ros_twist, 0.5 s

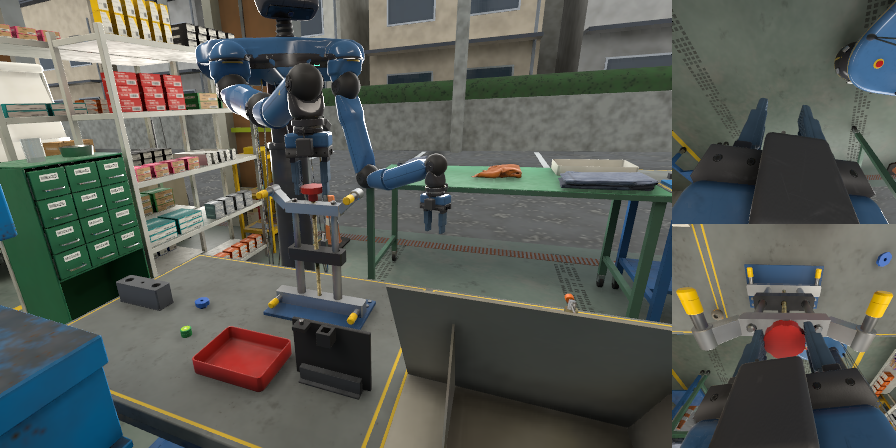R 746 -98 1053, 1 0 -100, -48 -88 0, 52. L 472 396 801, 3 2 -100, -89 -46 -3, 44. Base. Camera 1529 -275 1231, -91 27 -31, 29 95 -4

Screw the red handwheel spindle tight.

right_twist: {linear: {x: 0.000, y: 0.001, z: 0.000}, angular: {x: -0.02, y: 0.00, z: -2.04}}
right_gripper: {position: 0.043}
left_twist: {linear: {x: 0.000, y: 0.000, z: 0.000}, angular: {x: 0.00, y: 0.00, z: 0.00}}
left_gripper: {position: 0.044}
cmd_vel: {linear: {x: 0.000, y: 0.000}, angular: {z: -0.002}}
